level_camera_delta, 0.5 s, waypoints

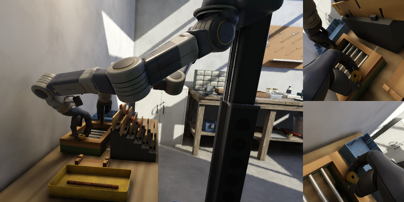R -245 292 816, 1 100 0, -34 1 94, 24, tips 13 26 124, 24 65 125, 6 66 125, -10 43 56, -22 42 51. L -265 292 618, 0 100 0, -42 0 -91, 24, tips 15 -26 125, 24 -66 125, 7 -65 126, -10 -43 56, -22 -42 51. Base. Camera 369, 1 21 98, 100 -7 0

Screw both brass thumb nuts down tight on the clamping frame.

R502500500500399500508t500496500i500504500m500504500r500498502l500498503 L501500499500399501508t500504500i500496500m500495500r500500503l500501503
